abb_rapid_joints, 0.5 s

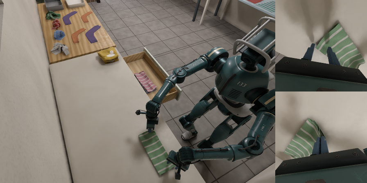R joints 87 -1 -92 28 -84 76 -119, 651 -34 901, 10 18 -98, -52 -83 -20, 3. L joints 86 25 -91 50 93 -80 -123, 634 209 894, 7 -12 -99, 53 -84 14, 42. Torso joints 364. Base. Camera 946 365 1879, -29 -57 -77, -90 44 1
T_ROB_R: MoveAbsJ [87.1,-1.4,-91.8,28.3,-83.8,76.4,-119.1], vmax, fine, tool0;
T_ROB_R: g_MoveTo 2.7;
T_ROB_L: MoveAbsJ [86.3,25.0,-90.6,49.8,93.3,-79.5,-123.4], vmax, fine, tool0;
T_ROB_L: g_MoveTo 42.5;
Set_torso [363.7];
Set_base [0.0,0.0,0.0];

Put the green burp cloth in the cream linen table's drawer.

T_ROB_R: MoveAbsJ [87.1,-1.4,-91.8,28.3,-83.8,76.3,-119.1], vmax, fine, tool0;
T_ROB_R: g_MoveTo 3.2;
T_ROB_L: MoveAbsJ [85.2,25.2,-90.5,50.1,92.9,-78.5,-123.4], vmax, fine, tool0;
Set_base [0.0,-0.1,0.0];
